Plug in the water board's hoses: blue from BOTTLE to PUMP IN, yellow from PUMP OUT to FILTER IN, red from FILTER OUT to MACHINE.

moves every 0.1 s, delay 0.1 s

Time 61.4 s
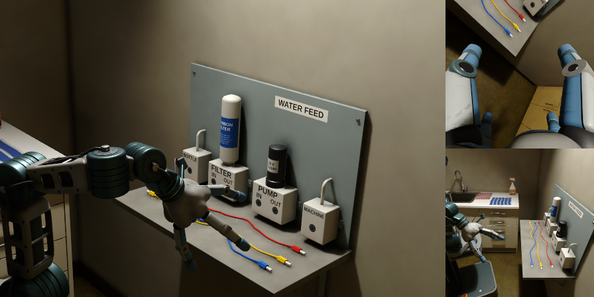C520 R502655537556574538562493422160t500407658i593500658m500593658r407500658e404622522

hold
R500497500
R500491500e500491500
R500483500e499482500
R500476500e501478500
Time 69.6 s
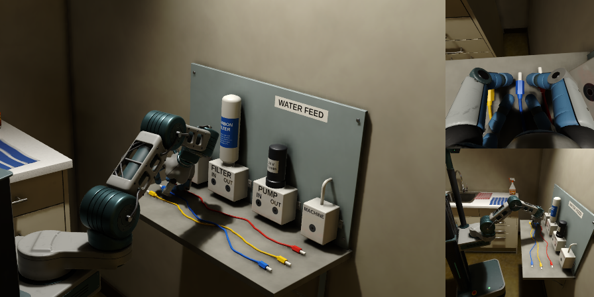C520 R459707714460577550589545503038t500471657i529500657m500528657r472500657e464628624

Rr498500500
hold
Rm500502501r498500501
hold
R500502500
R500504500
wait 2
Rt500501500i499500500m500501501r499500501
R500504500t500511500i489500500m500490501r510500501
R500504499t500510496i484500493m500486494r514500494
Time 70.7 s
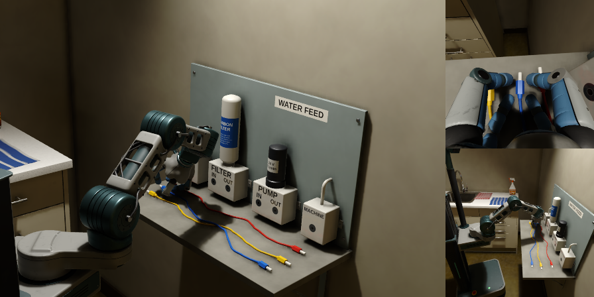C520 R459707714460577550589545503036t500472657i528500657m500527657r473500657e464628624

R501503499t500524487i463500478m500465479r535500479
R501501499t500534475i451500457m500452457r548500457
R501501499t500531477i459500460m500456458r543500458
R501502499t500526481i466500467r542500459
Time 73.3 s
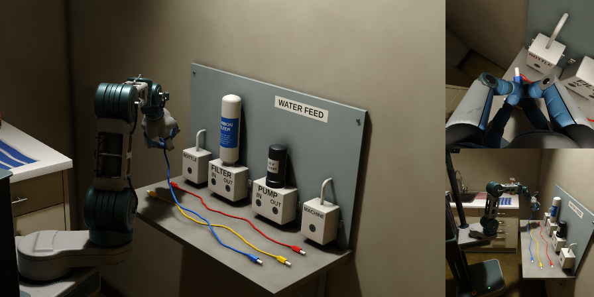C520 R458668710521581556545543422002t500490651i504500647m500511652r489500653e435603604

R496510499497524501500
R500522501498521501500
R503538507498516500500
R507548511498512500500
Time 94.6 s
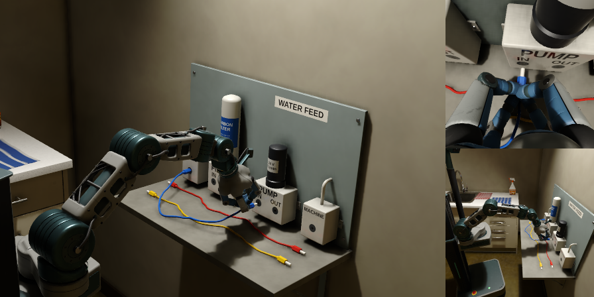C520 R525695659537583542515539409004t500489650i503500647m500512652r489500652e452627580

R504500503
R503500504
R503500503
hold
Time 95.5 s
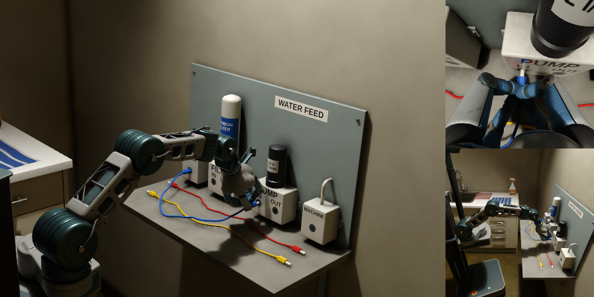C520 R527695661537583542515539409003t500489651i503500647m500512652r489500652e454628582

R504499504500502500500m500458458
R506499505500502500500
R507499506500502500500
R508499507
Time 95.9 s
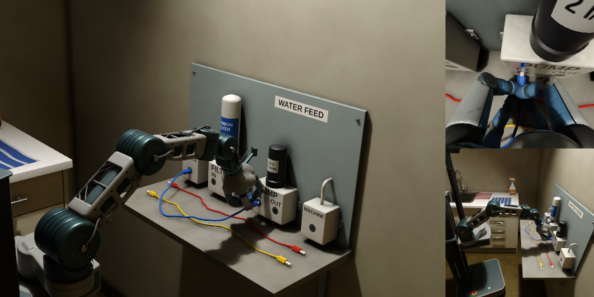C520 R528696662537584540512538408003t500489651i503500647m500512652r490500652e456629584

R508498507501501499500e505506505
R511498509r541500458e506509506
R512498511e507507507
R510499509
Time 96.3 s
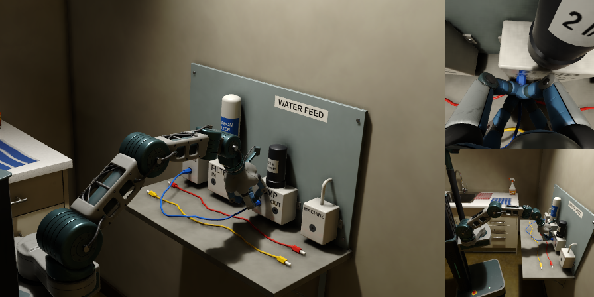C520 R530696663536585539511538408003t500489651i503500646m500512652r489500652e458631586

hold
R507499506
R504499503
R501499501
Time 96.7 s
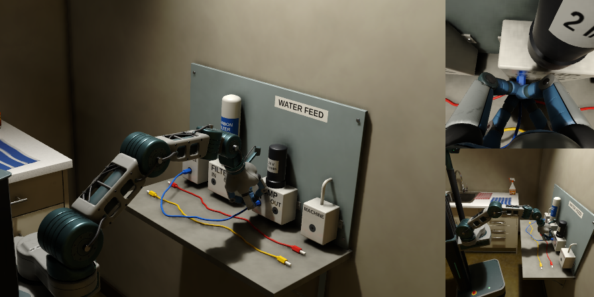C520 R530696663537584539511538408003t500489651i503500647m500512652r489500652e457630586

R498498498i468500469
R497498498
hold
Ri468500468
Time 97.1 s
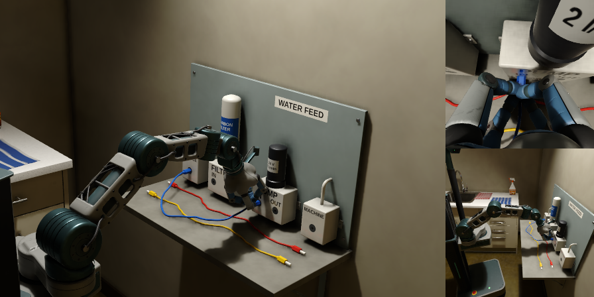C520 R530695663538583540512539409003t500489651i503500647m500512652r490500652e456630585

R498499499
hold
hold
hold
hold
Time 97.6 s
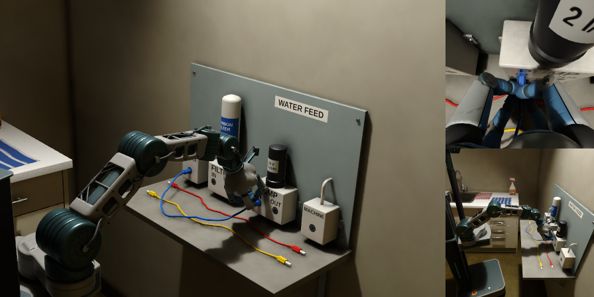C520 R529695663538583541512539409003t500489651i503500647m500512652r490500652e456630584

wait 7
R498498498t500523483i472500473m500461463r538500463
R497497497t500508495i490500493m500479485r519500485
R496496496t500489504i516500507m500506501r492500501
R495492494t500482506i526500510m500517505r481500505
R491484488500502500500t500484506m500519506r479500506
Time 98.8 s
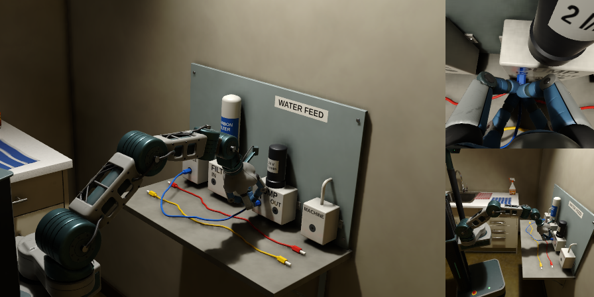C520 R528694662538583541512539409017t500480654i514500652m500517654r484500653e455629583

R488479482500506500500m500513504r486500504
R490478476500513500500m500505501
R495481473501520499500
R502487475501524499500
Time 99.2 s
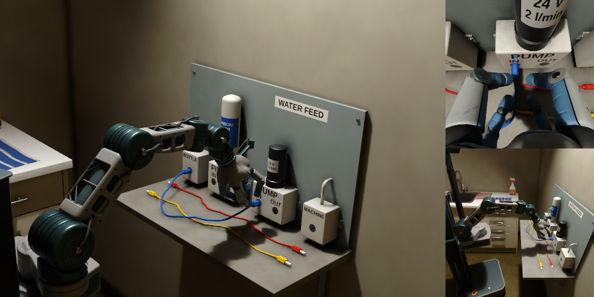C520 R525685652545582534496540409039t500471658i529500657m500529657r471500657e446622578

R506491477500526499500e490499506
R509495479500527498500e494505512
R510498479500527498500e500504515
R510500479500527498500e505506519
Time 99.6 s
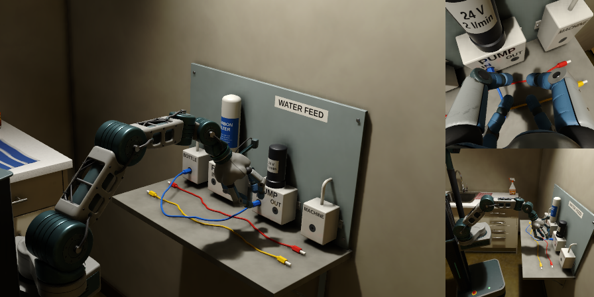C520 R528682643556581518466542416039t500471658i529500657m500529657r471500657e443622580

R512503480499528498500
R511504480499528498500
R511505480499527498500
R512506480499527498500
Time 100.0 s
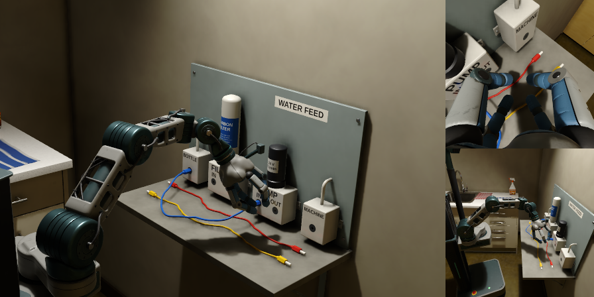C520 R533683633560580495437543435039t500471658i529500657m500529657r471500657e446625588

R512508481499528498500
R511510481498528498500
R511509480498527498500
R511509481498525498500
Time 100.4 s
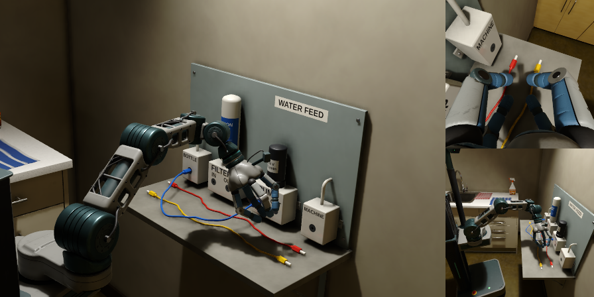C520 R538686623554578468416545468039t500471658i529500657m500529657r471500657e457630603

R510510483498523499500e524506527
R508508487499519499500e520499522
R505505491499514499500e513498515
R502502495499508499500
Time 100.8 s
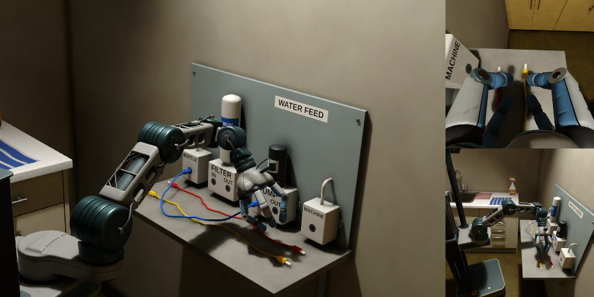C520 R541689617544577454411545490039t500471658i529500657m500529657r471500657e464631610

R501501498
hold
hold
R505512492
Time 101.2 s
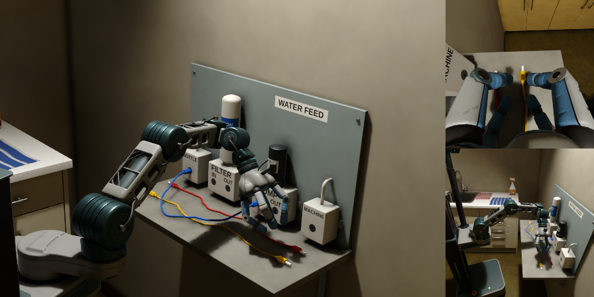C520 R542690616543576452411546494039t500471658i529500657m500529657r471500657e466631613

R510524483
R513531478500500501500
R511532481
R508528488
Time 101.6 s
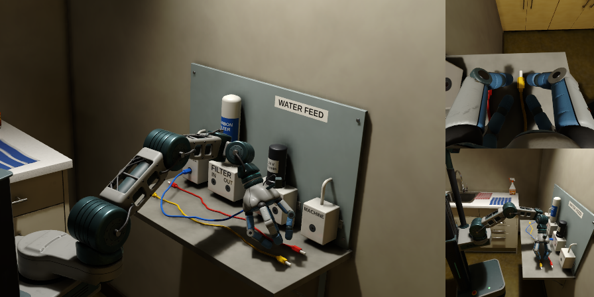C520 R546700609542576451411545494039t500471658i529500657m500529657r471500657e468635608

R504521493
R501511497
Rr500500501
Rr498500502
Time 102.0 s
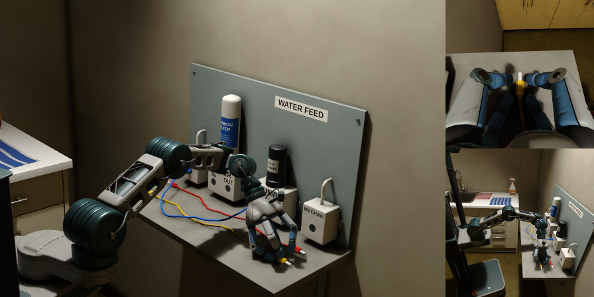C520 R547707606543576452411546494037t500471658i529500657m500527656r473500656e469640605

Rm500503502
Rt500506500i495500501m500497502r503500502
R500502500t500505498i495500498m500497499r503500499
R500503501t500518492i474500488m500477489r524500488
R499503502t500531481i456500469m500458470r543500469
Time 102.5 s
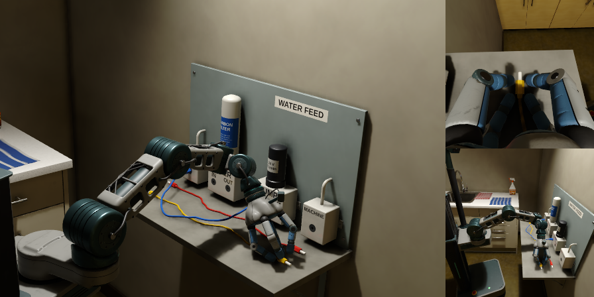C520 R547707607542577452411545494028t500476656i525500656m500523656r477500656e469640605

Rt500536474i451500455m500452455r548500455
R498501501t500523483i467500470m500461464r539500464
R499501501t500524482i467500470m500459461r541500461
R499501502i468500470
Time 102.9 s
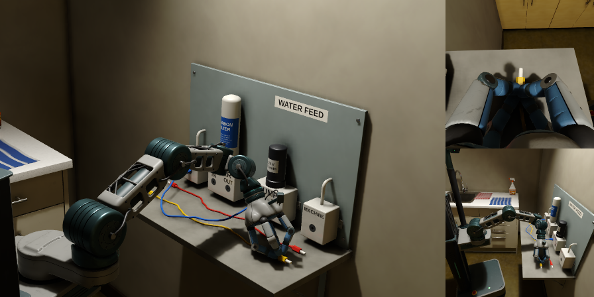C520 R547708607542577452411545494003t500490650i505500647m500512651r488500651e469641605

Rm500459460r541500459
R499500501t500525481i467500468
hold
Rm500458459
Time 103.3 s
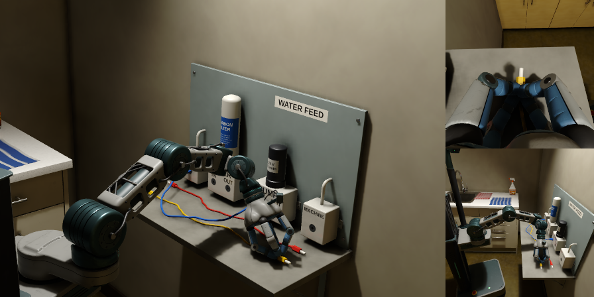C520 R546709608542577452411545494003t500490650i505500647m500512652r489500652e469641606

hold
hold
Rr542500458
hold
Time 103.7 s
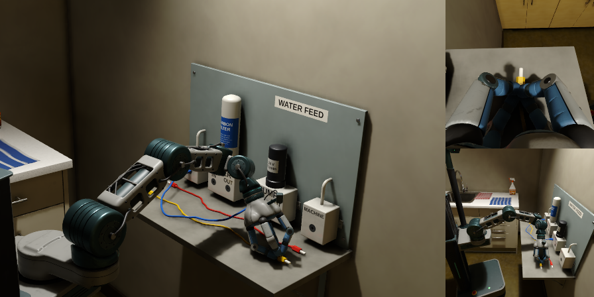C520 R546708608542577452411545494003t500490650i505500647m500512652r489500652e469641606

R500494500500498500500t500522485i471500475m500462466r538500465e496500495
R500483500500493500500t500524483i469500472m500460462r540500462
R501475498501486500500t500525481i467500469m500458459r541500458
R503472497501478501500t500526480i467500468m500458458r542500457e478483466
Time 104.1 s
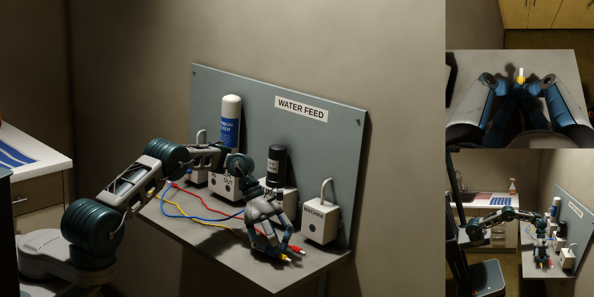C520 R546705608544577454411545490003t500490651i505500648m500512652r489500653e467640604

R505476495501474501500i466500468e476486460
R508484494501472501500i466500467m500458457e478488458
R509491495501472502500
R509495495501472502500
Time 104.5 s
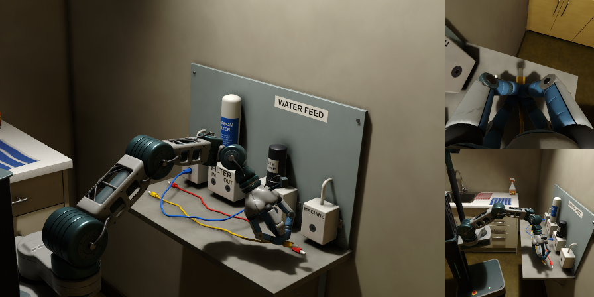C520 R550695606558578475422544456003t500490651i505500648m500512653r489500653e457632584

R510495495502472502500
R510495494502472503500
R511495494501472503500
R511495494501472502500e504490469
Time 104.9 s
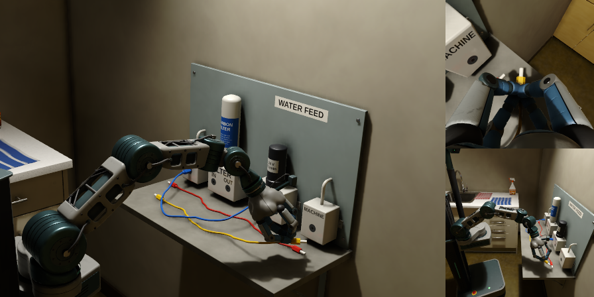C520 R553693605560580497441542431003t500490651i505500648m500512653r489500653e454629573

R510495494501472502500e510493472
R511495494500472503500e515501475
R510495495500473502500e518506478
R508496498500474502500e522508482
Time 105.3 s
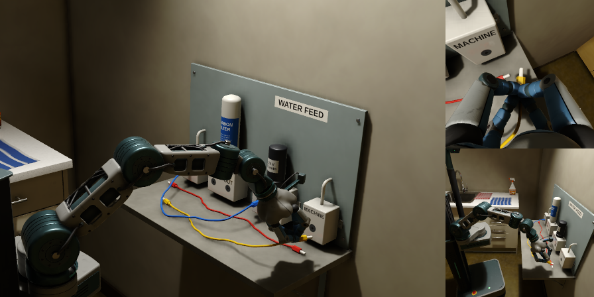C520 R558691603552582523476540411003t500490651i505500648m500512653r489500653e459627559

R500496506500477502500
R489499519500481502500
R477500532500488501500
R467501541500494500500
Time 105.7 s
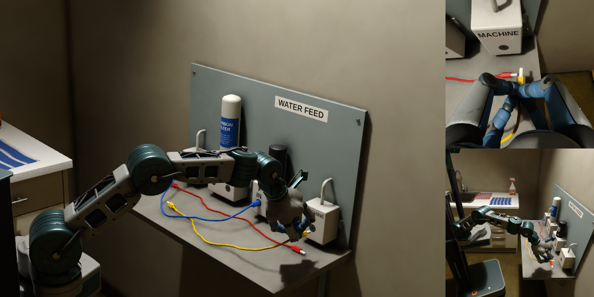C520 R557690607542583536501539408003t500490651i505500648m500512653r489500653e463628557

R462502546e478493519
R461503548e476495520
R466505547
R474507546
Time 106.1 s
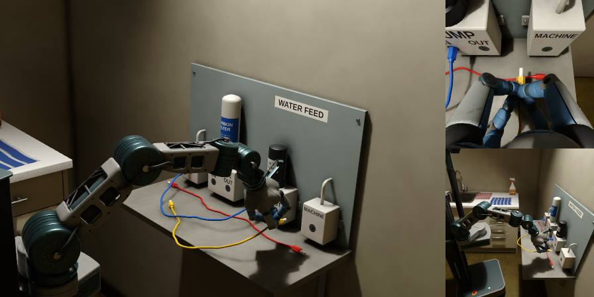C520 R539691628540583538506539408003t500490651i505500648m500512653r489500653e453625566

R487510539
R500512528
R506509515
R505504506
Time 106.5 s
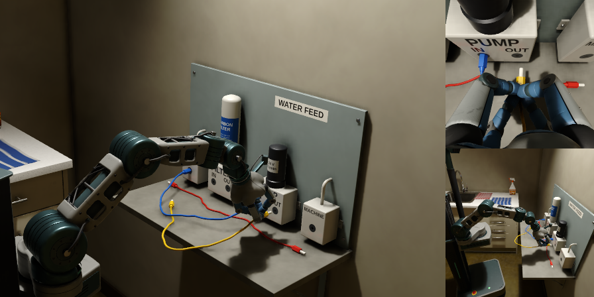C520 R535694642540583538506539408003t500490651i505500648m500512653r489500653e454626573

R501500501
hold
hold
hold
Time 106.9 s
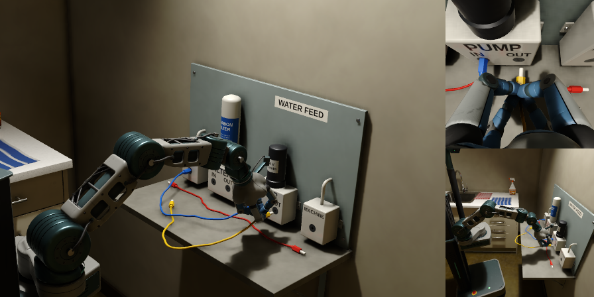C520 R536695644540583538506539408003t500490651i505500648m500512653r489500653e455627574

R502500503500498501500
R503499507499497501500
R504500507499497501500
R504500505
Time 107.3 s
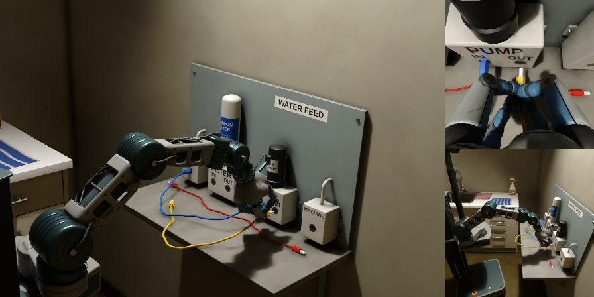C520 R537695646538584539508539408003t500490651i505500648m500512653r489500653e457628575

R504500504
R504500504
R503500503
R503499502
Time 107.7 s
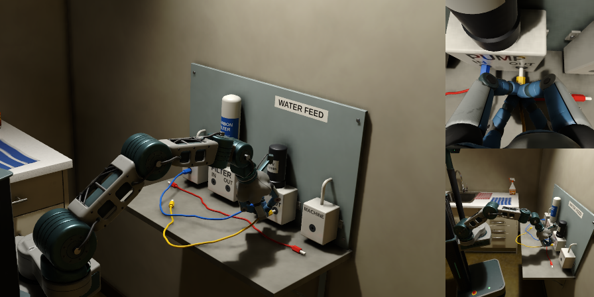C520 R539695647538584539509538408003t500490651i505500648m500512653r489500653e459629577

hold
R501500501
hold
hold
R502500502
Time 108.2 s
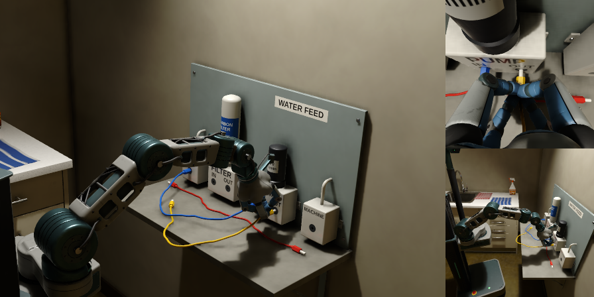C520 R539695648538584539509538408003t500490651i505500648m500512653r489500653e460629577

R504500504e503506503
R506500506
R507500507
R509500509
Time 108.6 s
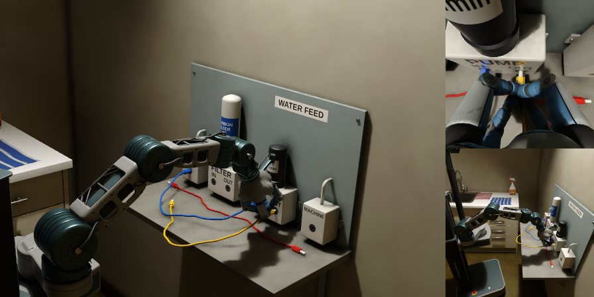C520 R540695648537584538509538408003t500490651i505500648m500512653r489500653e461630578

R508500508
R509499510
R511500512
R511499512i467500468
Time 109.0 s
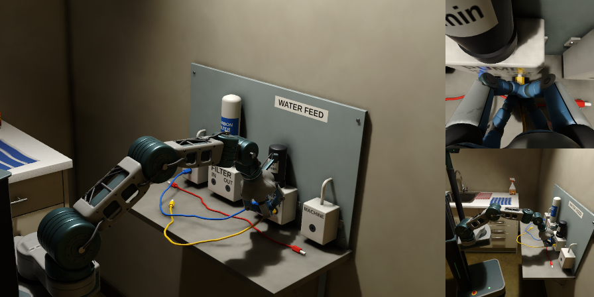C520 R542695649537585538508537408003t500490651i505500647m500512652r489500653e463631580

R508500509
R505499506r543500456
R502500503
R499500500
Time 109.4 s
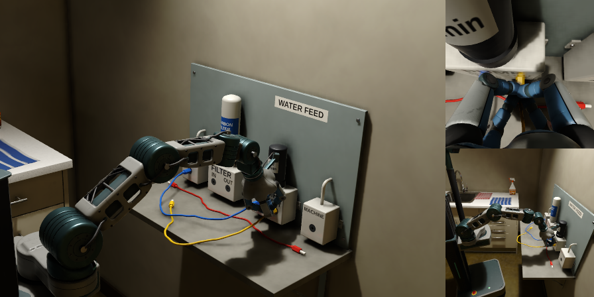C520 R542695650537585538508537408002t500490651i505500647m500512652r489500653e464632580

R496500498
R496500498
hold
R498500499500500500500
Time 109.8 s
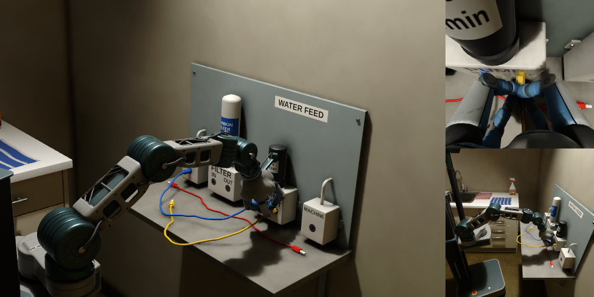C520 R542695650538584539509539408002t500490651i505500647m500512652r489500653e462631579

hold
hold
hold
Rm500458457
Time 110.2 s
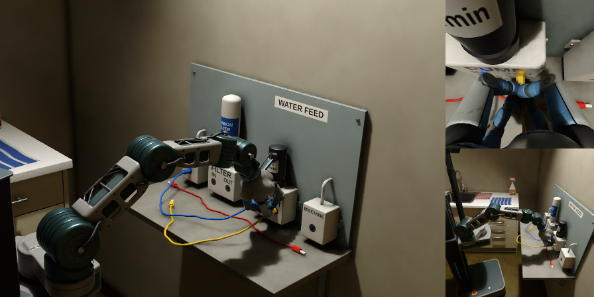C520 R541695650538584539509539408002t500490651i504500647m500512653r490500653e461631579

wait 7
R498499498t500525481i468500470m500459460r541500459
R498498498t500514491i482500486m500472478r528500477
R497496497t500494502i507500504m500499498r500500497
R494493495t500482506i524500510m500516505r482500504
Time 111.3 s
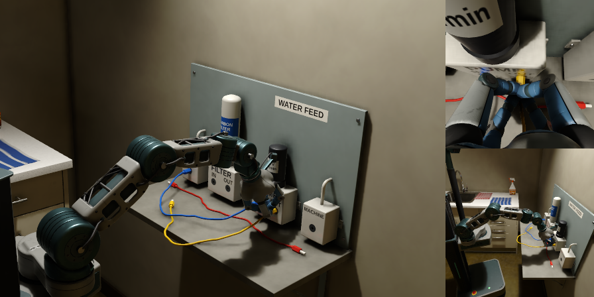C520 R541695650538584539509539408003t500489651i505500648m500512653r489500653e461630579

R486484490500499500500t500483506i524500510m500519505r479500505
R477476489500497500500t500488504m500516504r482500505
R462473496501492499500i508500502m500507501r492500502e471482483
R448475506502486499500m500502500r499500500e468483484
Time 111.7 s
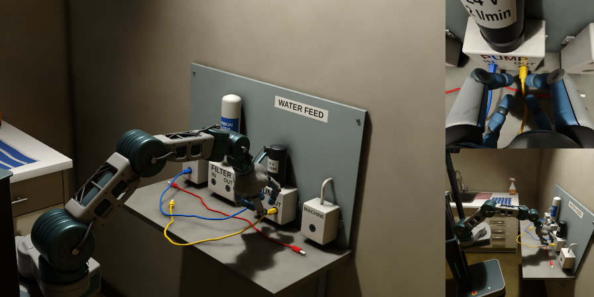C520 R531686647537583542515539409038t500472657i528500657m500529657r470500657e453624573

R442481515502482499500
R441488522502479499500
R440496526502478499500
R440502527503478500500
